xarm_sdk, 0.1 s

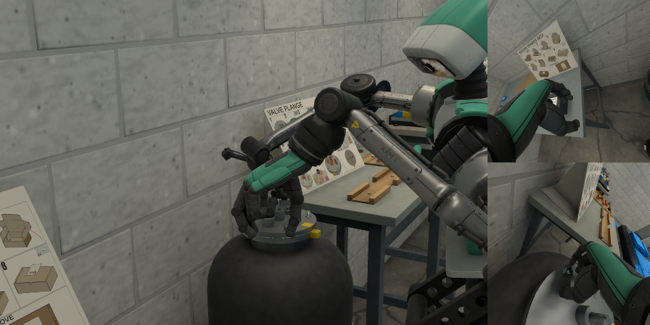R 534 -245 25, 1 0 -100, -24 -97 0, 16, tips 17 25 107, 17 68 108, 7 44 70, -10 41 61, -22 39 55. L 339 399 231, 0 -1 -100, -99 -17 1, 44, tips 15 -17 125, 24 -76 125, 6 -77 125, -10 -40 66, -22 -39 60. Base. Camera 90 1214 567, 33 -91 -26, -94 -33 -3
right.set_servo_cartesian([534.3, -245.5, 24.8, -180.0, -0.5, -14.0])
right.set_gripper_position(142)
right.move_thumb(16.7, 25.1, 106.8)
right.move_index(17.0, 68.3, 108.3)
right.move_middle(6.5, 43.9, 69.9)
right.move_ring(-10.0, 41.4, 60.7)
right.move_little(-21.8, 39.2, 55.1)
left.set_servo_cartesian([339.2, 399.2, 231.4, 179.7, -0.4, -80.2])
left.set_gripper_position(391)
left.move_thumb(15.1, -17.2, 124.5)
left.move_index(23.8, -76.1, 125.4)
left.move_middle(6.4, -76.7, 125.4)
left.move_ring(-9.6, -40.4, 66.4)
left.move_little(-21.7, -39.5, 59.6)
base.move(0.0, 0.0, 0.0)

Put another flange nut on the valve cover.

right.set_servo_cartesian([534.4, -245.4, 24.9, -179.9, -0.5, -14.0])
right.set_gripper_position(136)
right.move_thumb(16.9, 25.6, 106.7)
right.move_index(17.0, 67.7, 107.9)
right.move_middle(6.5, 43.7, 73.7)
right.move_ring(-10.0, 40.2, 65.1)
right.move_little(-21.2, 38.9, 58.1)
left.set_servo_cartesian([339.1, 399.2, 231.4, 179.7, -0.4, -80.2])
left.move_thumb(15.1, -17.3, 124.5)
left.move_ring(-9.6, -40.4, 66.5)
left.move_little(-21.3, -39.5, 58.9)
base.move(0.1, 0.0, 0.0)
